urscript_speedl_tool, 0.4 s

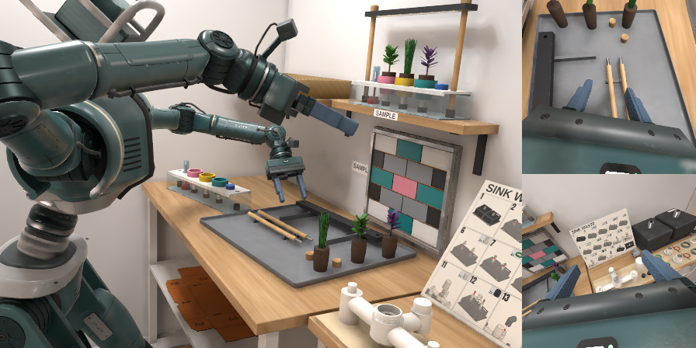R 119 93 755, 90 40 15, 16 0 -99, 110. L 115 404 1401, 27 74 -61, -95 11 -29, 58. Base. Camera 517, 1 24 97, 100 -5 0

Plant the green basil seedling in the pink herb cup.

speedl(in_tool([0.000, 0.000, 0.000, 0.00, 0.00, 0.00]), a=5) # right
rq_move(0) # right
speedl(in_tool([0.134, -0.100, 0.169, 0.06, 0.50, -0.23]), a=5) # left
rq_move(120) # left
set_base([0.000, 0.000, 0.000])
